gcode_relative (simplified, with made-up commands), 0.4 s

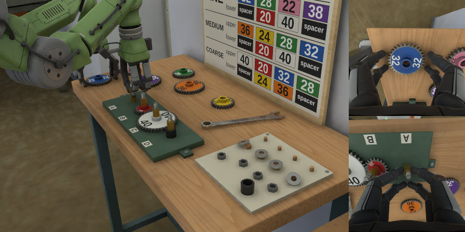R 432 37 53, 1 4 -100, 0 100 4, 12, tips 19 -13 146, 18 15 146, -18 8 144, -18 -8 145. L 394 283 14, 0 0 -100, 100 -2 0, 88, tips 18 51 146, 18 -53 146, -18 -52 146, -18 51 147. Base. Camera 92 -864 466, 39 79 -47, 88 -47 -7

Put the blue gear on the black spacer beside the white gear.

T1 G91 G1 X0.0 Y-0.1 Z5.2 A0.0 B0.0 C0.0 S16.6
T1 M100 (thumb) 0.0 -5.3 1.2
T1 M100 (index) 0.0 8.2 2.2
T1 M100 (middle) 0.0 2.6 0.1
T1 M100 (ring) 0.0 -2.6 0.1
T2 G91 G1 X0.0 Y0.0 Z0.0 A0.0 B0.0 C0.0 S64.8
T2 M100 (thumb) 0.0 -9.8 -0.7
T2 M100 (index) 0.0 5.4 -0.9
T2 M100 (middle) 0.0 7.1 -0.9
T2 M100 (ring) 0.0 -4.5 -0.8
